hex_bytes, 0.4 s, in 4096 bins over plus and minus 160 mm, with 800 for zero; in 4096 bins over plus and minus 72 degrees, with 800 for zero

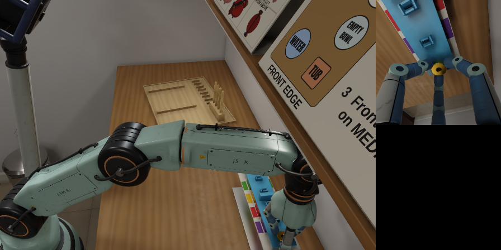R 223 624 379, 0 100 -1, 69 0 -72, 22, tips 0 -18 146, 18 9 147, -16 10 147. Base. Camera 756, 0 62 79, 100 0 0

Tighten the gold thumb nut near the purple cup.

8008008008027FF8ABF4F80083C7DE7BD7D77C584D7E17C4800800800
